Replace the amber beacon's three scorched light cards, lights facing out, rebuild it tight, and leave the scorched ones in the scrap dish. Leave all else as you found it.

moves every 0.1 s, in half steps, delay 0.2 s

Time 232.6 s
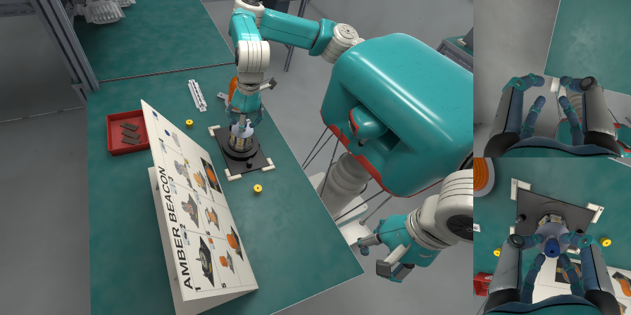C554 R519633379500600500482500402036t500475623i525500623m500525623r475500623e520590450 L582618283500600500402500519036t500525623i525500623m500475623r475500623e641583246

R502496500500512500500t500505500i494500500m500495500r505500500
R502498502500520500500t500505500i494500500m500495500r505500500
R502498502500528502500t500505500m500495500r505500500
R502498502500542502500t500502499i497500498m500498499r502500499
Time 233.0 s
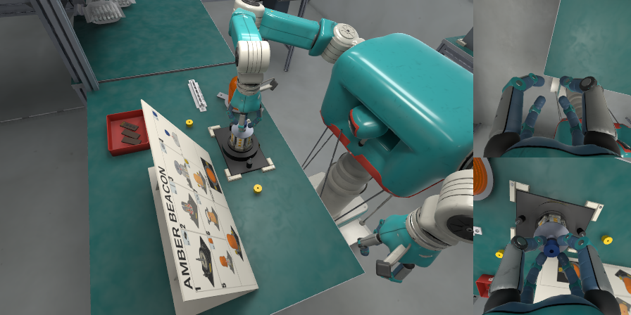C554 R519633379500600500473500404026t500481623i519500624m500520623r480500623e520590450 L582618283500600500402500519036t500525623i525500623m500475623r475500623e641583246

R500496500500560500500t500505498i492500496m500493497r507500497e502490502 Le502500500
R500496500498584500500t500506497i489500495m500491496r509500496
R502496500498604500500i490500496m500492497
R502496500500614502500
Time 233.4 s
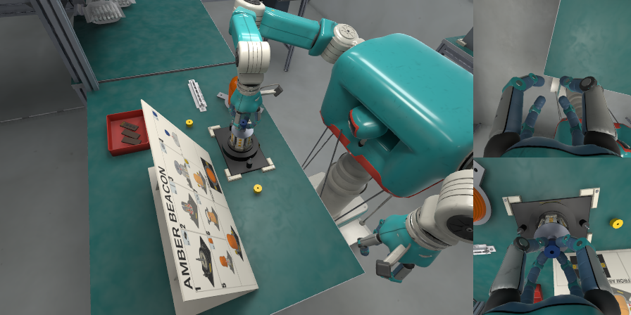C554 R519634379500600500435500424020t500483623i516500623m500517622r483500623e520589451 L582618283500600500402500519036t500525623i525500623m500475623r475500623e641583246

R500496500500616500500
R502496500498614500500t500506497e504484504
R502496502498614502500
R502496502500614502500r509500496
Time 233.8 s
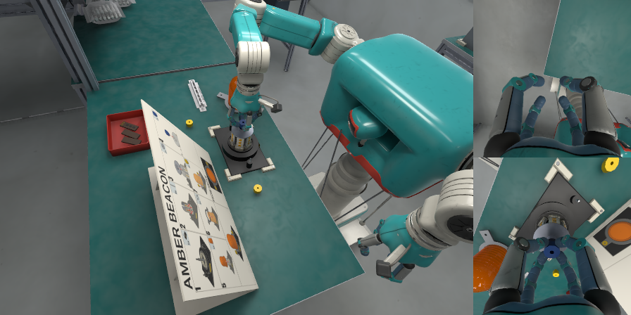C554 R519634379501600500400501498020t500484623i516500623m500517622r483500623e520586451 L582618283500600500402500519036t500525623i525500623m500475623r475500623e641583246

R502496502500616500500m500492496
R502496502500616500500i490500495
R502496500500616500500e504484502
R502496500498614502500
